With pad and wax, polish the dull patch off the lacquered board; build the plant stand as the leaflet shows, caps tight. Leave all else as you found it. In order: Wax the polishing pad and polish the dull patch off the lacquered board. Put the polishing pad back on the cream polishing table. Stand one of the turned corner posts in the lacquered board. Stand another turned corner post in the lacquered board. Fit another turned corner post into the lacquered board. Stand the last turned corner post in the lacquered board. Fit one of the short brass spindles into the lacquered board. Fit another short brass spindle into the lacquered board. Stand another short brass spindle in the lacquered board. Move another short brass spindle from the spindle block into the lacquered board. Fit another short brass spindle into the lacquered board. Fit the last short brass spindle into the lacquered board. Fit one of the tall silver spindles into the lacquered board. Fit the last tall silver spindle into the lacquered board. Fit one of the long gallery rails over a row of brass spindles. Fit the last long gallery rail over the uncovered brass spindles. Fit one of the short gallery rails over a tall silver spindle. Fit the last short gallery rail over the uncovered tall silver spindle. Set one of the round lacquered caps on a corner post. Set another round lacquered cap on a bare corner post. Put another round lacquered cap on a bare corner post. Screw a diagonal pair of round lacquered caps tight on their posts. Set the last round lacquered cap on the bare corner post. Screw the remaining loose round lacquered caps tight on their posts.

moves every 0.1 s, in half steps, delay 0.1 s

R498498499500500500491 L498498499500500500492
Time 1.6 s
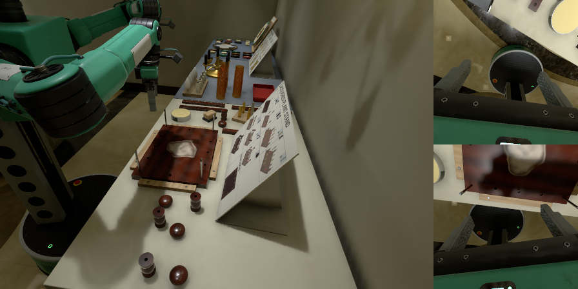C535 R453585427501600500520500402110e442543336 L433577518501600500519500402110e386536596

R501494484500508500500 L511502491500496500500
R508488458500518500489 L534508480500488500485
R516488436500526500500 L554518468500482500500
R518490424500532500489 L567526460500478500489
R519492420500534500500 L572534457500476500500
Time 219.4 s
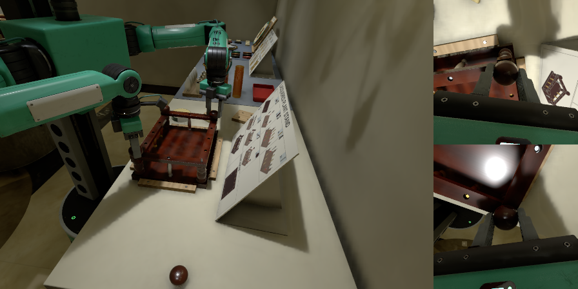C535 R448605382501600500535499406038e386550312 L506606447501600500584499446038e502546539

R497498501500612500500e500496500 L499500502500610500500e501506496
R496498501500612500500 L499500502500612500500
R495498502500610500500 L499500502500612500500
R495498502500610500500e500496500 L499500502500612500500e501506496
R495498502502612501500 L499500502500610500500
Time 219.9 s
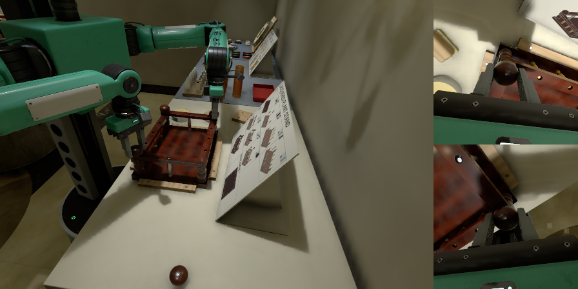C535 R448605382501600499437500423038e386550312 L506606447500600500495500400038e502548539

R497498503502612501500 L499500502501610498500
R497498503500610500500e502494501 L499500502500610500500e501506498
R497498503500610500500 L499500502500612500500
R497498503500610500500 L499500502498610499500
R497498503500612500500e502496501 L499500502498610499500e500506500
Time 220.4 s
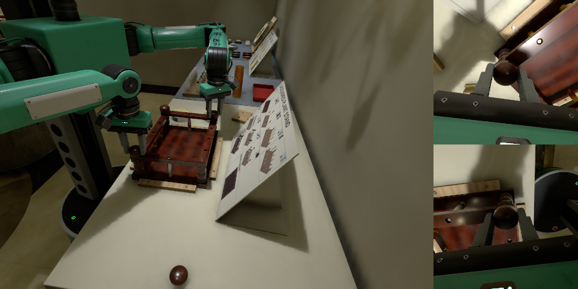C535 R448605382501600500401501516038e386548312 L506606447500600500411500454038e503549539

R497498503500610500500 L499500502500610500500
R497498503500610500500 L499500504500612500500
R499498504502610501500e504494501 L499500504500612500500e498506499
R499498504502610501500 L499500504500610500500
R499498504502612501500 L499500504500612500500
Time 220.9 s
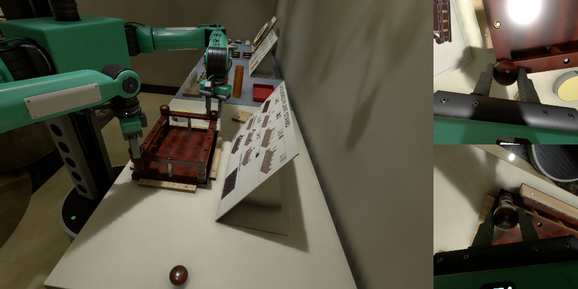C535 R448605382501600499464501593038e386547313 L506606447500600500416500554038e503551539

R499498504502612501500e504498501 L499500504498612499500e497504501
R499498504502612501500 L499500504498610499500
R499498504502610501500 L499500504498610499500
R501498503502610501500e502494501 L499500502498610499500e498504499
R501498503500610500500 L499500502498610499500
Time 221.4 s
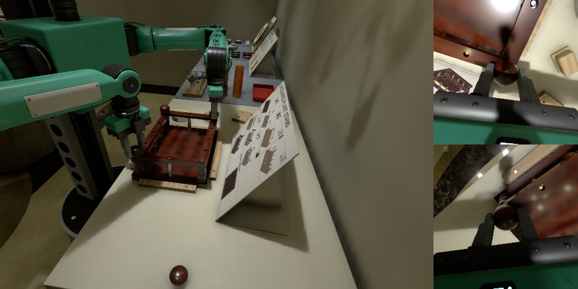C535 R448605382500600499563500578038e386546313 L506606447500600500504500600038e503552539

R501498503500610500500 L499500502498610499500
R499498502500612500500e502494501 L499500502498612499500e498504499
R499498502500612500500 L499500502498612499500
R499498502500604500500 L499500502498604499500
R499498502500564500500 L499500502500566500500
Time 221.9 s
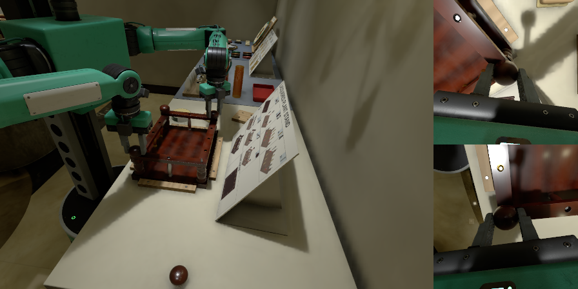C535 R448605382501600500599499485038e386545313 L506606447501600500588499547038e503552539

R499498502500524500500
hold
hold
R499498502500498500512 L499500502499500502512
hold
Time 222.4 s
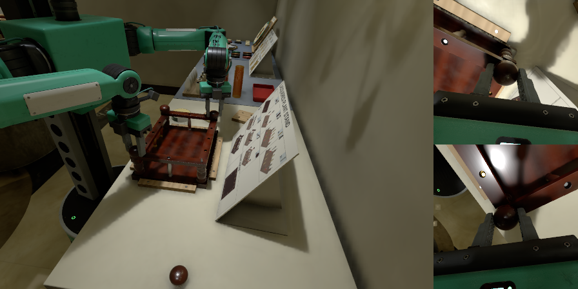C535 R448605382501600500590499457038e386545313 L506606447501600500598499519038e503553539

hold
hold
R497498501500494500500 L497496501501492498500
R497498501500454500500e502498501 L497498501501454498500e501494498
R497500501500412500500 L497498501500412500500
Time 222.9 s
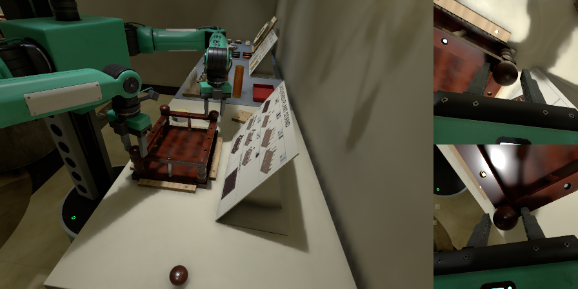C535 R448605382501600500591499459050e386545313 L506606447500600500598500521050e503553539

R497500501500394500500 L497498501500394500500
R497498501498390499500e502504501 L497500501500390500500e503494499
R499498502499388497500 L498498499500388500500
R499498504501388498500 L499496502500388500500
R497498501500390500500e502502501 L500498500500390500500
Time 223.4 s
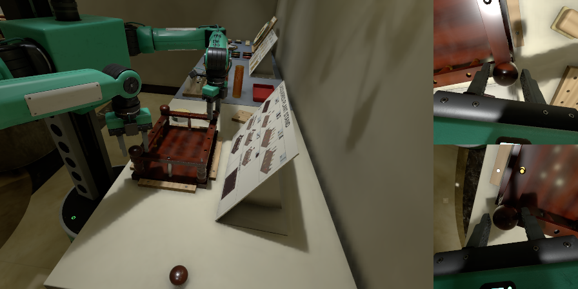C535 R448605382501600500587500550050e386546313 L506606447500600500540500592050e503552539

R498498499500390500500 L500500500500390500500
R497498501500388500500 L498498499500388500500e500494494
R497498501500388500500 L497498501500388500500
R497498501501390498500e500500500 L499498502500390500500
R497498501501390498500 L499498502500390500500
